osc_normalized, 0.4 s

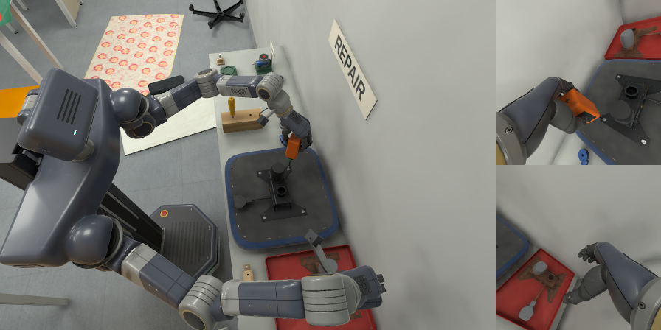R 679 -318 360, -1 1 -100, 98 21 0, 88, tips 15 -5 124, 20 98 126, 4 98 125, -13 99 122, -28 99 105. L 625 146 247, 1 -6 -100, -86 51 -3, 36, tips 15 -23 124, 21 -73 125, 4 -73 125, -12 -64 121, -27 -67 109. Base. Camera 460 -374 1039, 0 49 -87, 100 -3 -2

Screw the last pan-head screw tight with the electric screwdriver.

[-0.005, 0.000, 0.004, 0.000, 0.000, 0.000, -0.84, 0.000, 0.000, 0.000, 0.000, 0.000, 0.000, 0.000, 0.000, 0.000, 0.000, 0.000, 0.000, 0.000, 0.000, 0.000, 0.001, 0.002, 0.027, 0.000, 0.000, 0.000, 0.58, 0.000, 0.000, 0.000, 0.000, 0.000, 0.000, 0.000, 0.000, 0.000, 0.000, 0.000, 0.000, 0.000, 0.000, 0.000, 0.000, 0.000, 0.000]
